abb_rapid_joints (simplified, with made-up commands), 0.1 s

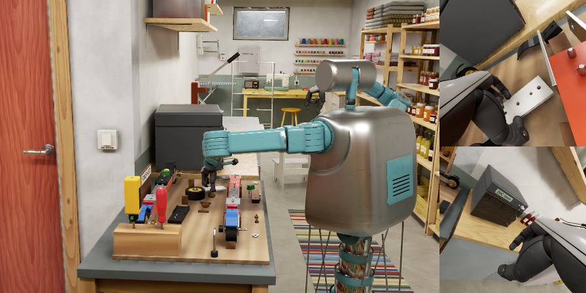R joints 122 76 -78 119 90 -78 31, 460 -308 1217, 17 5 -98, 95 26 18, 21, tips 15 22 125, 15 72 126, 6 44 74. L joints 92 53 -103 99 58 -43 44, 567 244 898, 0 0 -100, -96 29 0, 24, tips 17 -20 107, 17 -74 107, 7 -44 63. Torso joints 303. Base. Camera -854 1476 1495, 72 -66 -21, -67 -74 1
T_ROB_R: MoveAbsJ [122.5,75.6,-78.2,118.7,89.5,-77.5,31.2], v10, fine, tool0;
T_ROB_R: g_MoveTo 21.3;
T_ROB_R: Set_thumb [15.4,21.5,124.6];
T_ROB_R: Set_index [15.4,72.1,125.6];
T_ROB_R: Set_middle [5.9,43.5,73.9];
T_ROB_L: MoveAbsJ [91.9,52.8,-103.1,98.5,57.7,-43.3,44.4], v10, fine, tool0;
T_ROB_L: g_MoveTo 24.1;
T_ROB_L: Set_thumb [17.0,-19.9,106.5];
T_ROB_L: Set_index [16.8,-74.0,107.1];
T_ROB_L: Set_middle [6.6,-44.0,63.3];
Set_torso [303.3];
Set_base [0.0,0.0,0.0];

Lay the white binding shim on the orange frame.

T_ROB_R: MoveAbsJ [122.4,75.6,-78.2,118.7,89.5,-77.4,31.2], v10, fine, tool0;
T_ROB_R: g_MoveTo 21.5;
T_ROB_R: Set_thumb [15.6,21.3,124.6];
T_ROB_R: Set_index [15.3,71.9,125.6];
T_ROB_R: Set_middle [5.7,43.8,73.6];
T_ROB_L: MoveAbsJ [93.7,52.9,-102.2,99.1,60.0,-45.2,43.2], v100, fine, tool0;
T_ROB_L: g_MoveTo 9.3;
T_ROB_L: Set_thumb [17.0,-30.7,103.2];
T_ROB_L: Set_index [18.6,-62.6,103.0];
T_ROB_L: Set_middle [6.6,-44.9,62.2];
Set_base [0.0,-0.1,0.0];
